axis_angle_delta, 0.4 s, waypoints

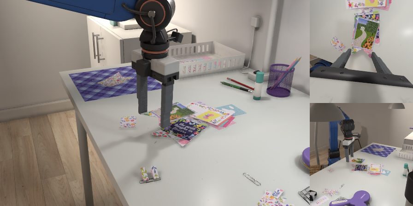R 426 -726 72, 2 3 -100, -49 -87 -4, 82. Camera -297 -1015 463, 85 33 -42, 37 -93 0

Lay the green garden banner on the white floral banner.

position: 10.6 10.6 0.0; rotation: 0.28 -0.21 0.93 6.4; gripper: 7.8
